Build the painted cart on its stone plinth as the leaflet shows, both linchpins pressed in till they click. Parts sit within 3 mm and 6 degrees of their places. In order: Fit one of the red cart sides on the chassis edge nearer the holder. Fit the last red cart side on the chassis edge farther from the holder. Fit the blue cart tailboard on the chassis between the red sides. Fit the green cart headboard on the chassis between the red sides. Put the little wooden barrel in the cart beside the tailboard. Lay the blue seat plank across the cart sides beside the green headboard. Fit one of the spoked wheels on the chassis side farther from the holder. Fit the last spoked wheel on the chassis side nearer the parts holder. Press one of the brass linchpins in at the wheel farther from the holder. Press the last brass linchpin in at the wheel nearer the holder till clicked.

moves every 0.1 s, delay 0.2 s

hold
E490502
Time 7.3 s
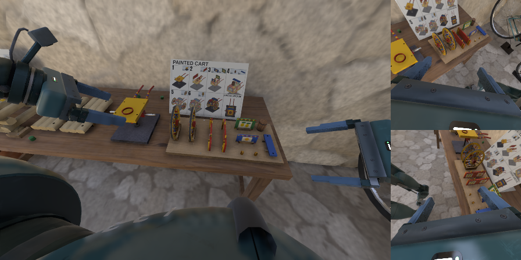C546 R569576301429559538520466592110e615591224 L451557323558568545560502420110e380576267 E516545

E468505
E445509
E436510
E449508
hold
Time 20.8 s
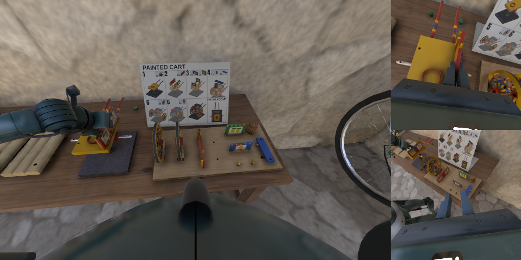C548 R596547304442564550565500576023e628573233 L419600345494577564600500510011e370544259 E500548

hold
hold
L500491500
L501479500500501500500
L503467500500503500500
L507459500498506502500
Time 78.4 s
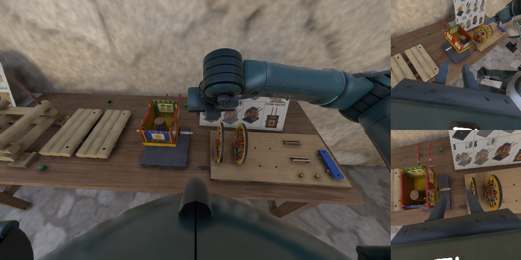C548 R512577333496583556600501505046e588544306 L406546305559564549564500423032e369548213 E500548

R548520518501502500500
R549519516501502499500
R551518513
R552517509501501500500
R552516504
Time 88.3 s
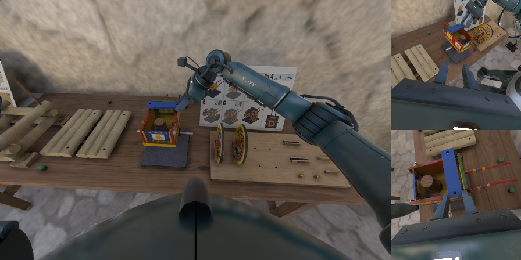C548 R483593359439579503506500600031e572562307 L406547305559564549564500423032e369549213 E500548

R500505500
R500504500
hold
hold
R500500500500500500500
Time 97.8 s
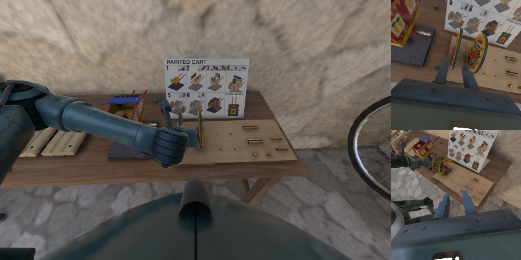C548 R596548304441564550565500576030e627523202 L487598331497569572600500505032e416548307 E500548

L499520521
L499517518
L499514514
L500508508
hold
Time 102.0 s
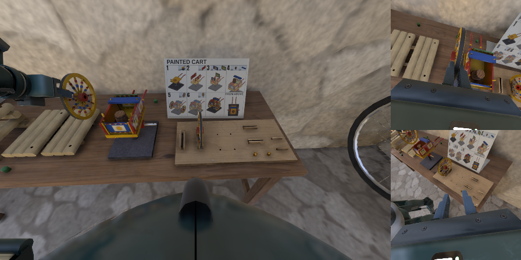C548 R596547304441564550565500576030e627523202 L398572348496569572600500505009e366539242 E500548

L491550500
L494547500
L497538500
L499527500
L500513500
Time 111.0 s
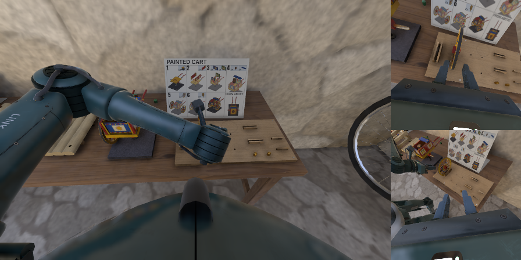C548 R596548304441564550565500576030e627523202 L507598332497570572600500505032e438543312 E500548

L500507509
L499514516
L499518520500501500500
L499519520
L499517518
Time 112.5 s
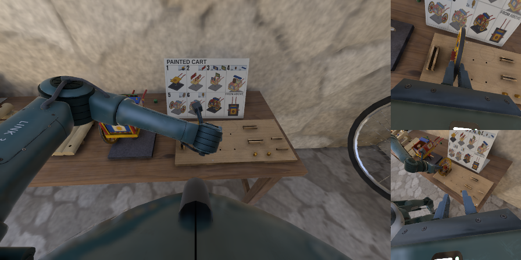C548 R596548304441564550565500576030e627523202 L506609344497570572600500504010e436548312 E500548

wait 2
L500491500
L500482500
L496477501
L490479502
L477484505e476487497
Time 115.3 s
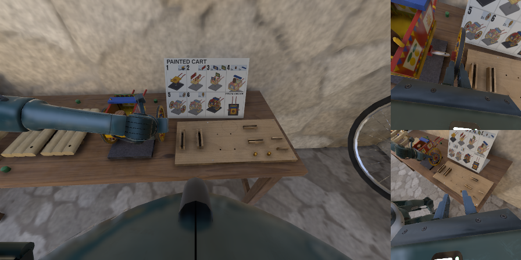C548 R596547304441564550565500576030e627523202 L463607352496569572600501504009e396543297 E500548

L495499500
L494499500
L493499500
L494499499
L495499500
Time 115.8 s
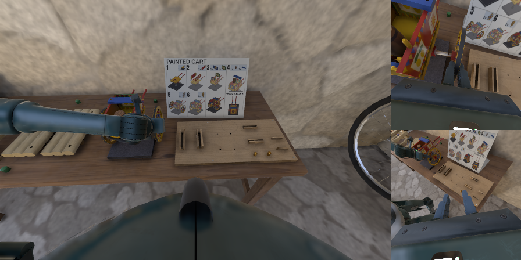C548 R596547304441564550565500576030e627523202 L460607351497569572600501504009e394542295 E500548

L495499500
L495499499
hold
hold
hold
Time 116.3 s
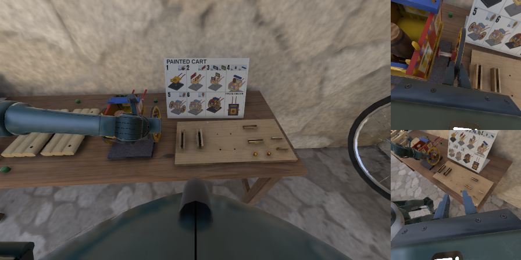C548 R596547304441564550565500576030e627523202 L457607351497569572600500504009e391542293 E500548

L493499500
L486499499
L484500499e490496490
L486500499
L490500499
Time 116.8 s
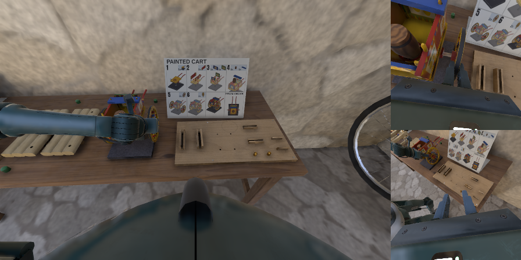C548 R596547304441564550565500576030e627523202 L454607351497569572600501504009e389542290 E500548

L492500499
hold
L498500500
hold
L500500500
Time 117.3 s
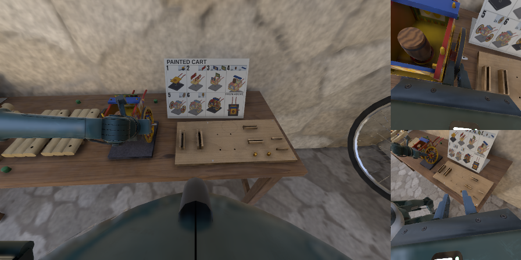C548 R596548304441564550565500576030e627523202 L449608351496569572600501504009e386542287 E500548

L500500500500500500510
L500500500500500500507
hold
hold
hold
hold
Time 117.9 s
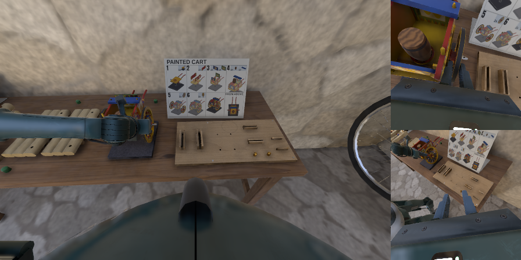C548 R596548304441564550565500576030e627523202 L449608351496569572600501504016e386542287 E500548

L501493492
L501484485
L502477487
L503473494
L505464503e499480499
L508455507500502501500e503474501
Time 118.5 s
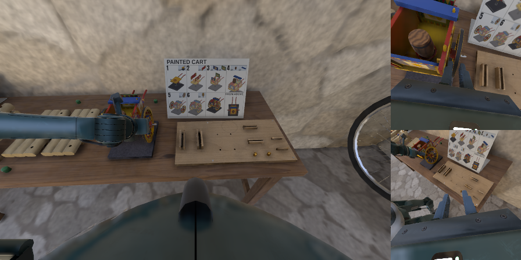C548 R596548304441564550565500576030e627523202 L449602347496569572600501504016e384540285 E500548

L520457504500505501500
L534466499499508500514
L545488493498511500500
L551507489499513501500e526499526
L550521485499514501500e529505526
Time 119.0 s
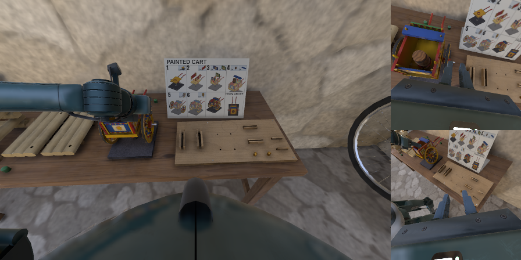C548 R596547304441564550565500576030e627523202 L458581348501569572600501497021e387529287 E500548

L548527484499514500500e529510524
L548530488498514500500e530514523
L548530494498513500500e533516522
L548531497499513501500e537518521
Re500498500 L548530497499513501500e536519518
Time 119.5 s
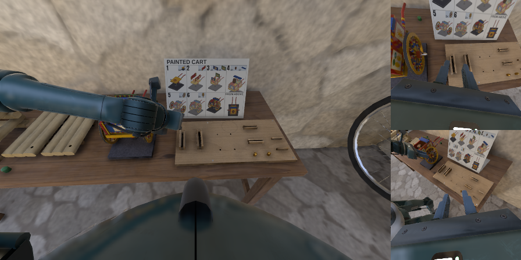C548 R596548304441564550565500576030e627523202 L485591341518571568596502473030e403532301 E500548

L548531496499513500500e536519514
L548532496498513500500e536520512
Re500499500 L549528497499513500500e537518509
L548528496499513500500e539517507
L549527495499513500500
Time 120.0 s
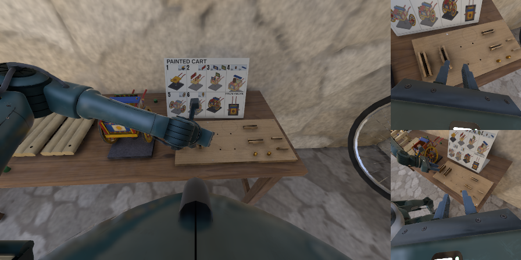C548 R596547304441564550565500576030e627523202 L511607339532573560587502450030e423541310 E500548

L550527495498514500500
L552522496498514500500e542513500
L553519496499514501500e544507498
L553514495499514501500e545506495
L551510496499514500500e543503493
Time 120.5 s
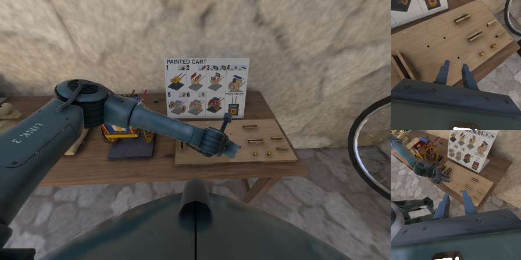C548 R596547304441564550565500576030e627523202 L538622336545575548572501431030e444551312 E500548

L541504497499511500500
L529501498499508500500
L515499500
hold
hold
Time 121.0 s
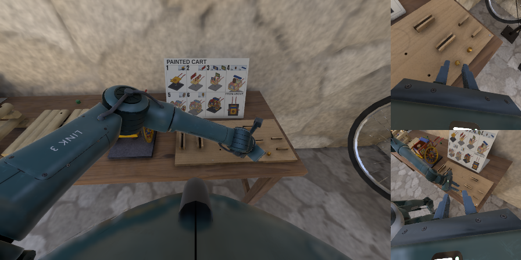C548 R596548304441564550565500576030e626523202 L562627334554577536555500417030e465552308 E500548

hold
hold
L504511502500501500500
L508521503
L509524503e511524491
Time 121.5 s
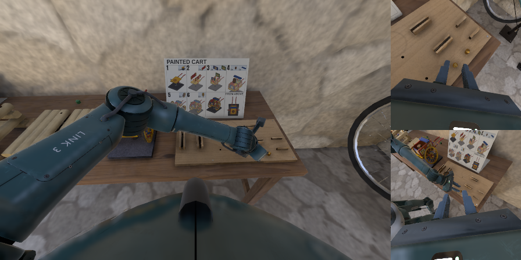C548 R596547304441564550565500576030e627523202 L564627334554576535554500416030e466552308 E500548

L507520504e508523491
L504512503
hold
hold
L499500500500500500470
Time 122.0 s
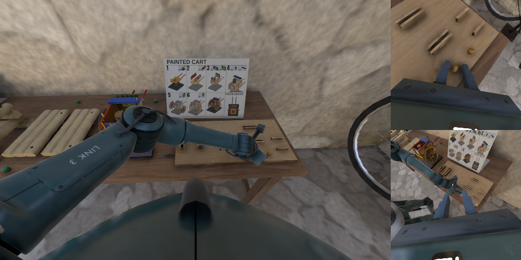C548 R596548304441564550565500576030e627523202 L567637336554577534554500416030e471562304 E500548

hold
hold
hold
hold
hold
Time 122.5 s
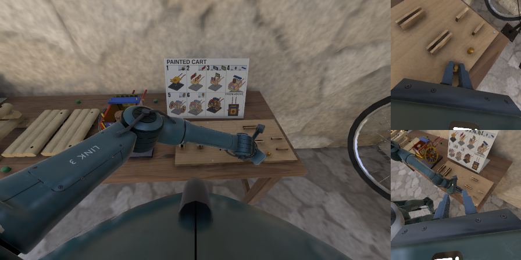C548 R596548304441564550565500576030e627523202 L567637336554577534554500416013e470562304 E500548

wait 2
L500490500
L499479500
L493469501
L486463502500502500500
L474462504500503500500
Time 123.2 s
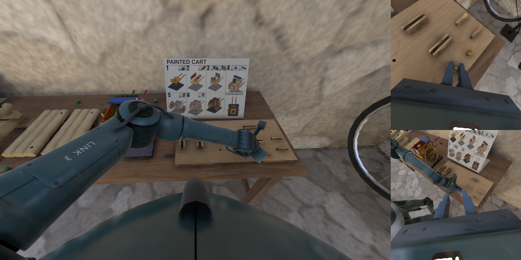C548 R596548304441564550565500576030e627523202 L566631336554577535554500416013e469559306 E500548

L465463505499503500500e461467513
L460467505499503500500
L458469505500504500500
L456472506500505500500
L455474507499505501500
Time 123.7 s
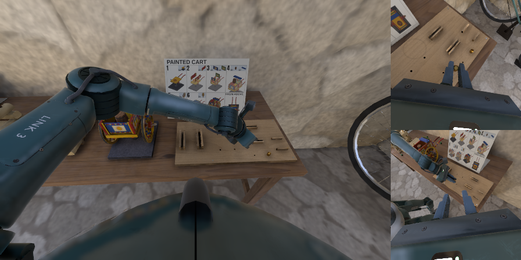C548 R596548304441564550565500576030e627523202 L550612338556576532549500413013e452544312 E500548

L454475507499504501500e455474494
L454476506500504500500e456478491
L452477507500505500500e453482487
L452478507500505500500e454486484
L452478507500504500500
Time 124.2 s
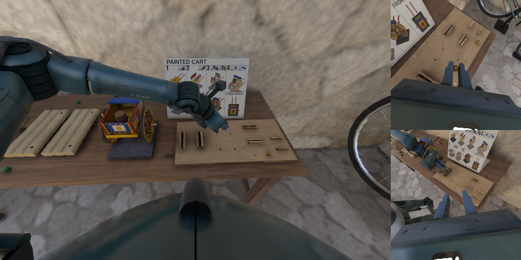C548 R596548304441564550565500576030e627523202 L525597342558577527542500409013e427531310 E500548

L453479507499504500500
L452481507499505500500
L451481507500505500500
L451482507500505500500
L452483507500505500500
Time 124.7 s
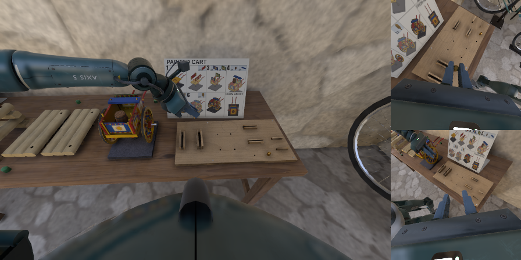C548 R596548304441564550565500576030e627523202 L499586346561577522534500406013e403528300 E500548

L451484508500505500500
L450485508500505501500
L450486507500505501500e482501481
L450487507500505500500e483500480
L450488508501504500500
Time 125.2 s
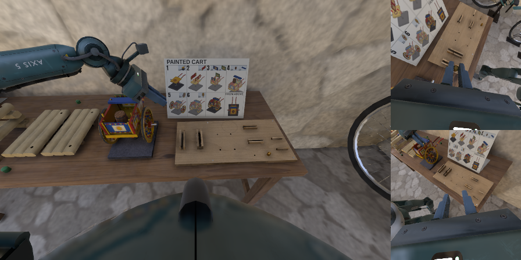C548 R596548304441564550565500576030e627523202 L472577349562577516526500403013e387532288 E500548

L450490508500504500500
L449492508500505500500
L448494508500505500500
L448497508500505501500
L449500508500505501500
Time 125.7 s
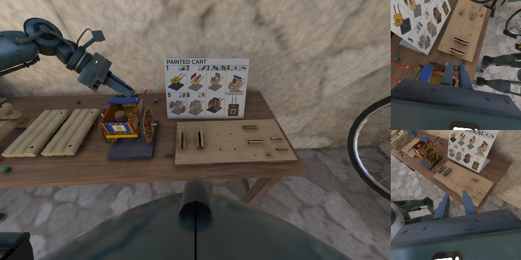C548 R596548304441564550565500576030e627523202 L445571353564576511517500402013e380533279 E500548

L449507508500505500500e501502501
L450512508500505500500e504502506
L453521507500504501500
L459530506500504501500
L467540505
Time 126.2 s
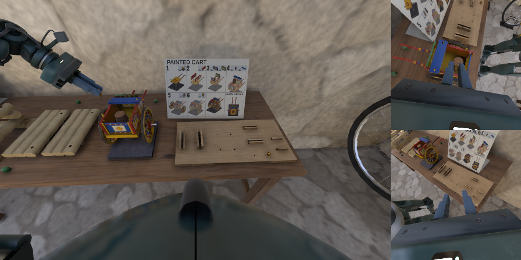C548 R596548304441564550565500576030e627523202 L417574358565576505508500400013e380535279 E500548

L477546505500502500500
L486549503
L493548502
L497539501501500501500
L499527501
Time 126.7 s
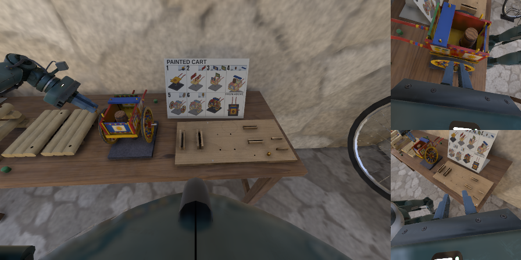C548 R596548304441564550565500576030e627523202 L403597359565576502504499400013e384544285 E500548

L500513500
L500504500
hold
hold
L501503500
L502505500499500500500
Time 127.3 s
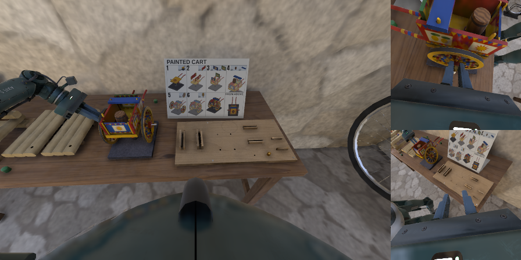C548 R596548304441564550565500576030e627523202 L403607360564577503504500400013e387549287 E500548

L502507500
L502507500
L501506500
L500504500
L500503500
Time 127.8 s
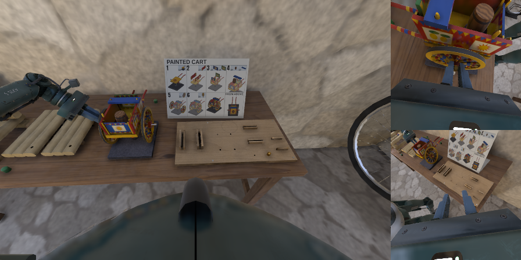C548 R596548304441564550565500576030e627523202 L404610359564577502504499400013e387550288 E500548

L500503500
L500503500
L500503500
L500504500
L500505500
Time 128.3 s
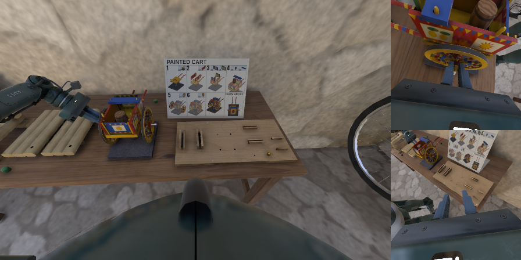C548 R596548304441564550565500576030e627523202 L404612359564577502504499400013e388551288 E500548

hold
hold
hold
L500508500
L500512500
L500514500
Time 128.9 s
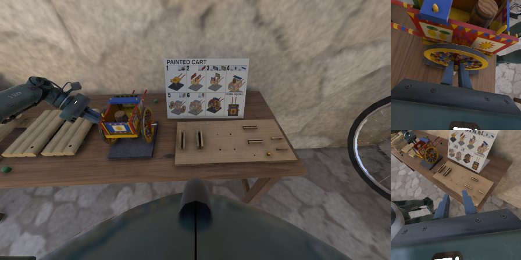C548 R596548304441564550565500576030e626523202 L404612359564576502504499400013e388552288 E500548

L500515500
L500519500
L500521500499500502500
L499517500
hold
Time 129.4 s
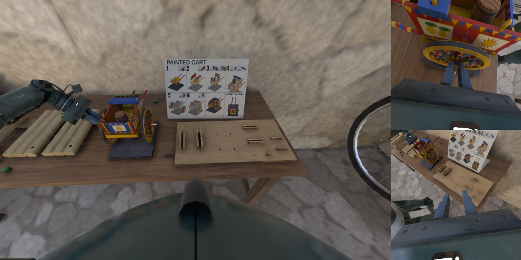C548 R596548304441564550565500576030e626523203 L404615360565576503504500400013e389554290 E500548

hold
L499513500
L499508500
L499503500
L499499500
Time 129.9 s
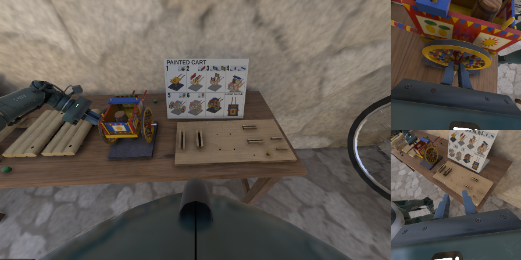C548 R596548304441564550565500576030e626523203 L404615360565576503504500400013e389554290 E500548

hold
hold
hold
L499498500500500500512
hold
hold
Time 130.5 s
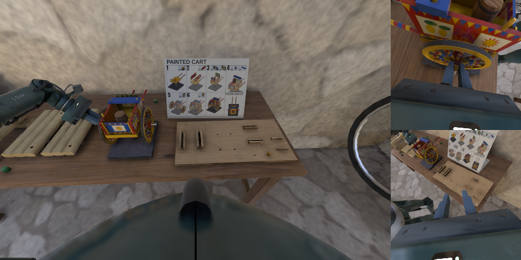C548 R596547304441564550565500576030e627523202 L404615359564577502504499400013e389553288 E500548

hold
L501501500
hold
hold
hold
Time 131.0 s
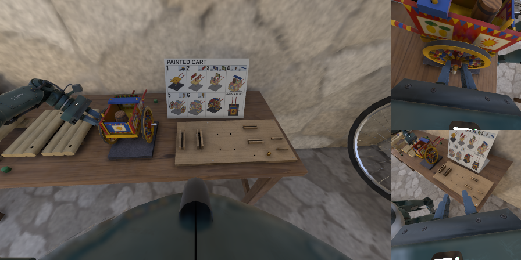C548 R596548304441564550565500576030e627523202 L404614359564577502504499400025e389553288 E500548

R498511504500501500500 L494492500
R495524509499503499500 L489482499
R493535513498504498500 L491471498
R491542515498504498500 L497464496500499500500e486479488
R491546517498505498500 L500457491500497499500e480476480
